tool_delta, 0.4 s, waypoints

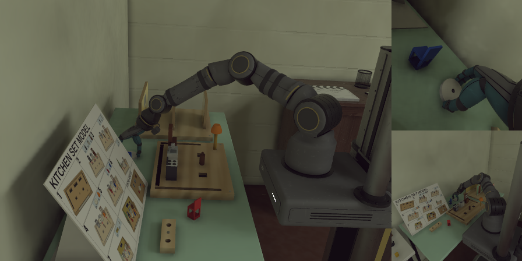R -198 626 1163, 0 100 0, -100 0 -3, 49, tips 13 10 105, 18 71 106, 3 72 105. Base. Camera 621, 2 41 91, 100 -6 0

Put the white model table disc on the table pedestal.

R503491447500500500485t500514498i500491500m500494500 B500500500
